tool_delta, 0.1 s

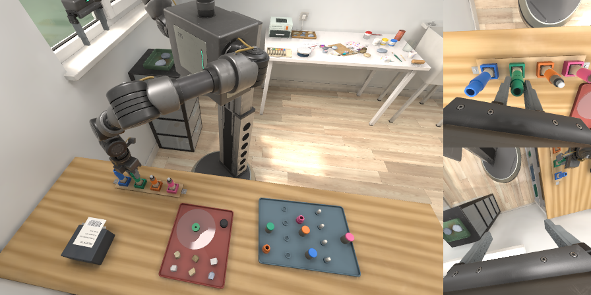R -467 295 784, -6 100 7, -23 5 -97, 110. L -397 744 456, 0 100 0, 91 0 -42, 27. Base. Camera 1646, -1 78 63, 100 2 0

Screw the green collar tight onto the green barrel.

R500500500 L500500500500500500510 B500500500
